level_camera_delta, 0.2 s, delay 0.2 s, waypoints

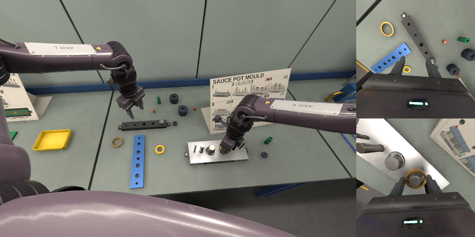R 228 654 303, 0 100 0, 63 0 78, 58. L -194 546 431, 0 100 0, 56 0 83, 56. Base. Camera 1579, 0 81 58, 100 0 0

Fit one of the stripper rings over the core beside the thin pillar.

R500502500500499500489 L499500500500500500500 B500500500
